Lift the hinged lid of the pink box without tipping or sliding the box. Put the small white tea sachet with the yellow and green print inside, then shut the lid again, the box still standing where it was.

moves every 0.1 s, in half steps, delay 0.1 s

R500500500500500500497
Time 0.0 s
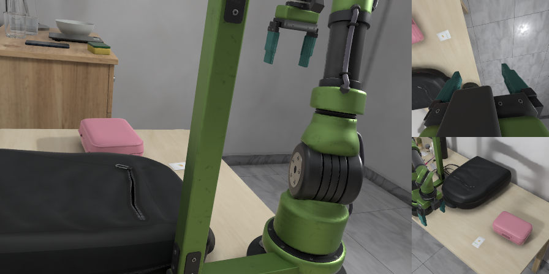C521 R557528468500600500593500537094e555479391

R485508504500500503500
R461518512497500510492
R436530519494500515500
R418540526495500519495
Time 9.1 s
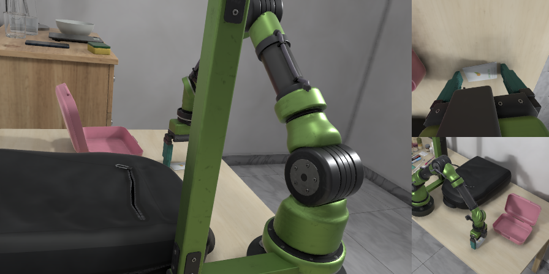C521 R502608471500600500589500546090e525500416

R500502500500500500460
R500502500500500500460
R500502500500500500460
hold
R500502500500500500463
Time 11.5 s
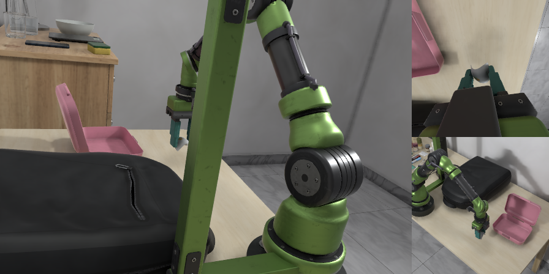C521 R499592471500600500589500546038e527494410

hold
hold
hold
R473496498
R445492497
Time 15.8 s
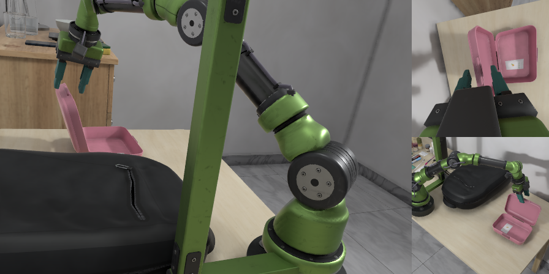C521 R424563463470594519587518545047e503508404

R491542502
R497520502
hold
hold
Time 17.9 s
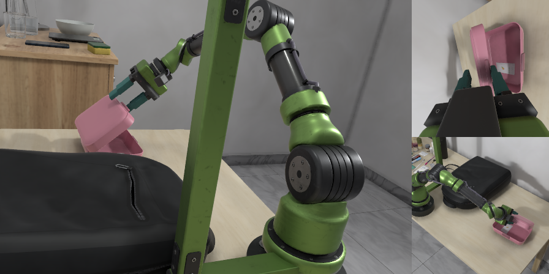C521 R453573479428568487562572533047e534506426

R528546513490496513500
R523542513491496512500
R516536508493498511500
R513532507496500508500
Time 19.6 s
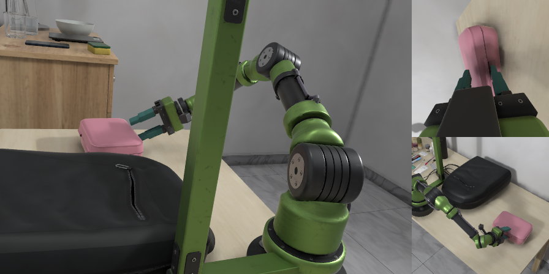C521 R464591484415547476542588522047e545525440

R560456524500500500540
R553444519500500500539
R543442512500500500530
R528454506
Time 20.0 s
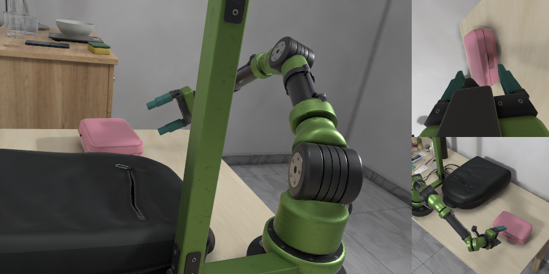C521 R476583489415547476542588522078e551521439

R515470503
R506484501
R501494502
hold
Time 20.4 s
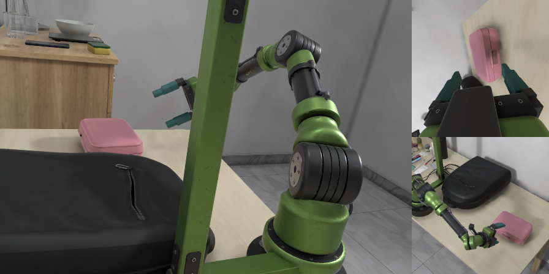C521 R480575490415547476542588522094e553517437

hold
hold
hold
hold
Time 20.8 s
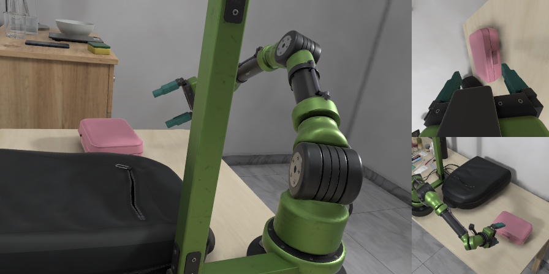C521 R480575490415547476542588522094e553517437

hold
hold
hold
hold
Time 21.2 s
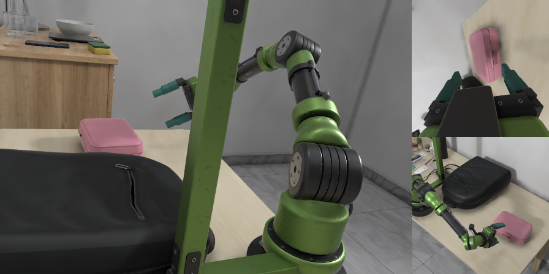C521 R480575490415547476542588522094e553517437

done
